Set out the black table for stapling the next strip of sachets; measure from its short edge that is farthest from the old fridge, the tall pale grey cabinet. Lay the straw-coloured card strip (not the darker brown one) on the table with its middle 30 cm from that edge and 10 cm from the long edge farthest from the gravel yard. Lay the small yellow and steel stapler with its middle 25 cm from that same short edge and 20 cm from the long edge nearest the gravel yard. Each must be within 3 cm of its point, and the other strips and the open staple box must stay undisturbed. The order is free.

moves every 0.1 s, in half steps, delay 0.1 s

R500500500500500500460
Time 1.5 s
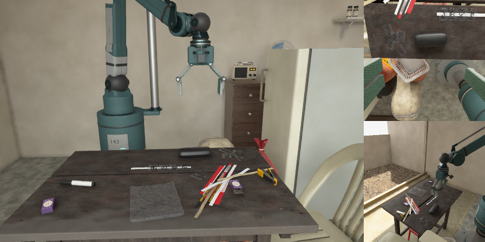C516 R520549534500600500400500498164e414400626

R508506490500500500460
R522518475500500500460
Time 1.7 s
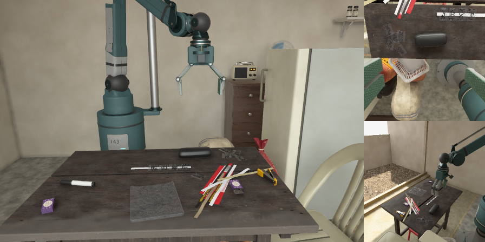C516 R520549534500600500400500498164e414400626

R540530454
R552538439
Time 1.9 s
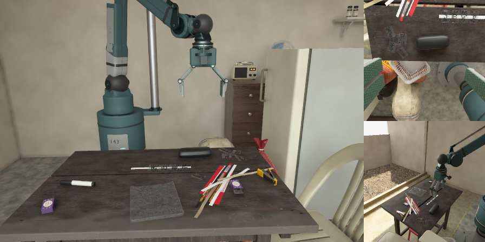C516 R524551530500600500400500498162e417400623

R559544432500500500460
R561544431499500498460
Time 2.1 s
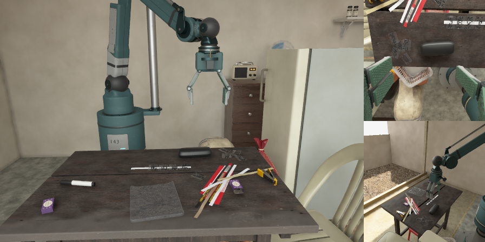C516 R530556523499600501400499498126e425402616

R561546428497500499460
R560546429497500499460
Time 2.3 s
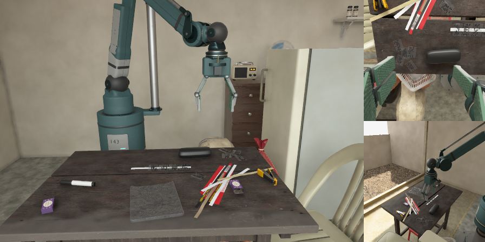C516 R537561515499600501400499498124e434406608

R562546430498500497460
R561544431498500497460
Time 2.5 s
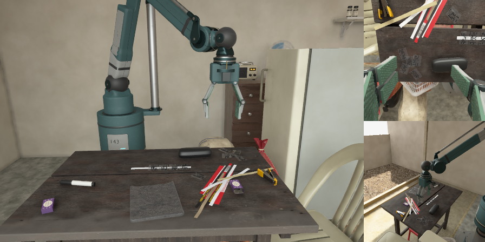C516 R543567507499600501400499498108e442410600

R560544429496500498464
R560544429
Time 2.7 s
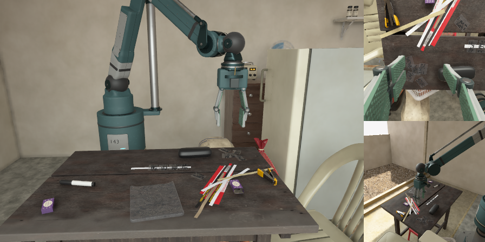C516 R550572499499600501400499498084e450414593

R561544428
R561546428
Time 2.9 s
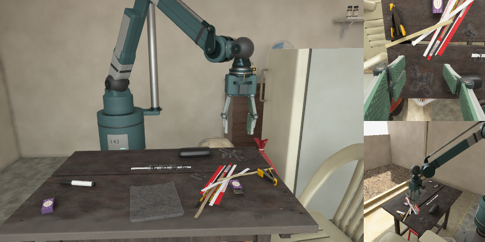C516 R557577492499600501400499498083e457420586

R560546429
R562544430
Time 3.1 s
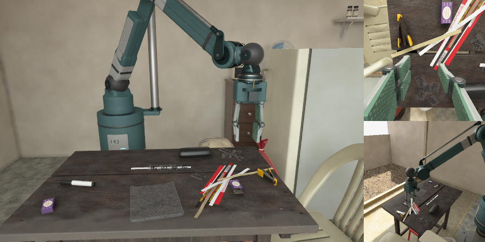C516 R564582483499600501400499498062e463426579

R561544431
R556542434
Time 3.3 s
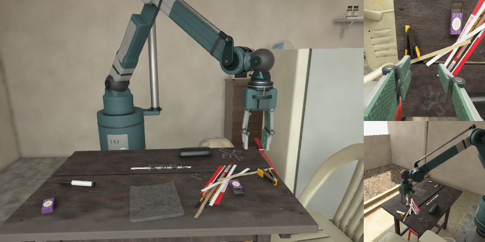C516 R571587476499600501400499498062e470433572

R547534447
R533524463
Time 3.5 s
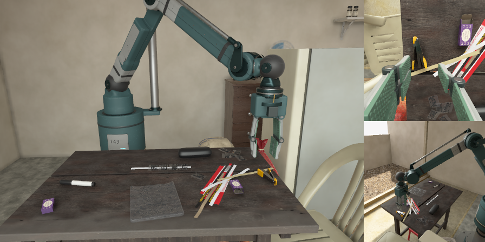C516 R576592468499600501400499498062e475441566

R519512478
hold
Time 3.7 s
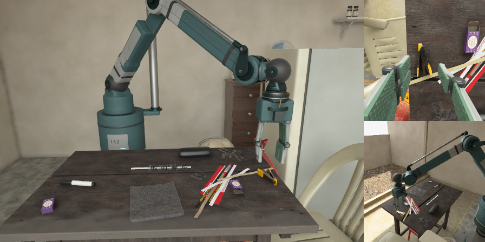C516 R579594465499600501400499498062e478445563

hold
R500500500499502498500
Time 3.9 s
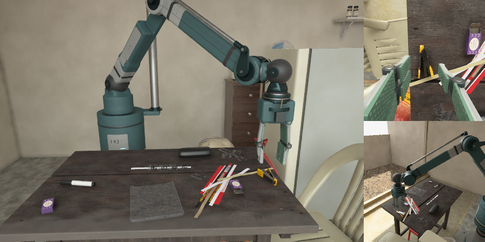C516 R580594464500600500400500498062e479446562

hold
hold
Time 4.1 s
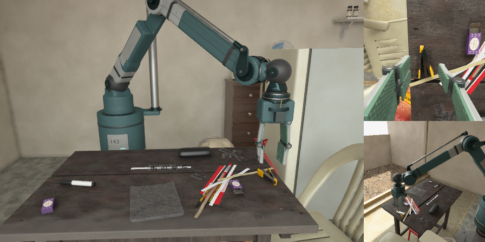C516 R580595464500600500400500499062e479446562

R499510503
R499526503500502500500
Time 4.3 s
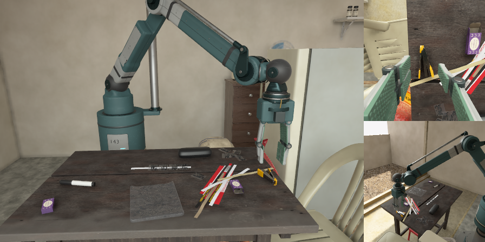C516 R580595465500600500400500499062e479446562

R501538502500504500500
R501542502
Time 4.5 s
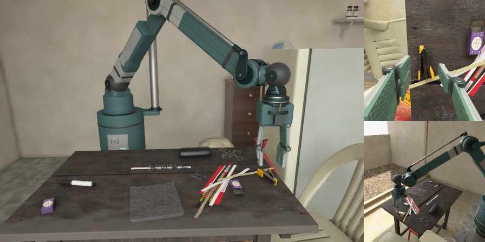C516 R580598465500600500400500500062e479447562

R501540502500502500500
R499538503
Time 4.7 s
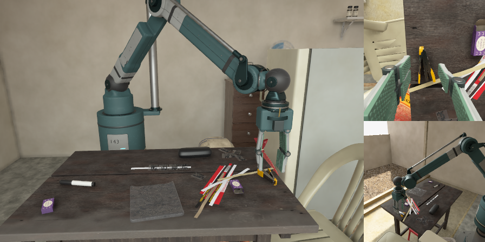C516 R580603465500600500400500501062e481449561

R500532500
R500528500
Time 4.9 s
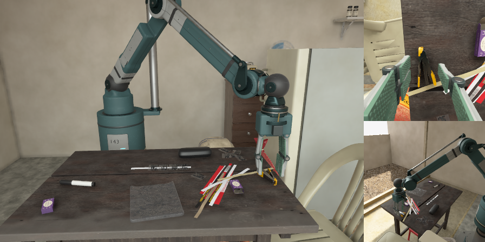C516 R580607465500600500400500501062e482451560

R500518500
R500506500
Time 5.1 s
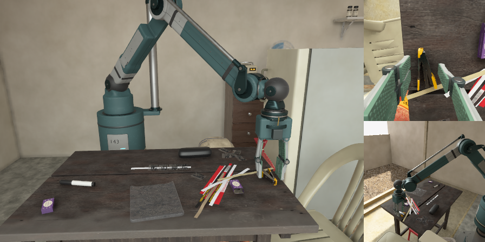C516 R580610465500600500400500501062e483452559

R500500500
R500500500500500500460
R500500500500500500460
R500500500500500500460
